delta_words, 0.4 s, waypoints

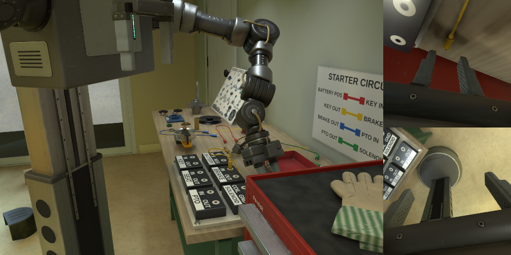R -73 34 519, 0 100 0, -43 0 -91, 110. L 212 399 730, 25 86 -45, 87 0 49, 34. Base. Camera 454, -1 29 96, 100 3 0

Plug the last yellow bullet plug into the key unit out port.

R right 0 L right 3 down 39 near 5 tipnear 11 cw 2 tipright 6 close 10 B500500500
